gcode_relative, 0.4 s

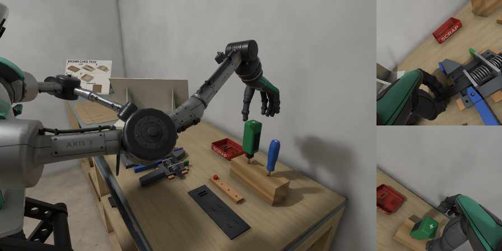R 718 -198 265, 1 0 -100, 100 1 1, 74, tips 15 2 124, 21 91 125, 4 92 125, -12 92 122, -28 94 108. L 516 120 34, 1 -1 -100, -100 0 -1, 14, tips 15 -32 124, 23 -61 125, 6 -61 125, -10 -43 56, -22 -42 51. Base. Camera 190 -629 508, 49 77 -40, 84 -53 0

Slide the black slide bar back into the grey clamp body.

T1 G91 G1 X0.0 Y0.0 Z0.0 A0.0 B0.0 C0.0 S74.6
T2 G91 G1 X1.0 Y-2.9 Z0.0 A0.0 B0.0 C0.0 S13.1
T2 M100 (thumb) -1.9 17.3 5.1
T2 M100 (index) 0.8 -7.5 2.1
T2 M100 (middle) 0.5 -10.1 3.9
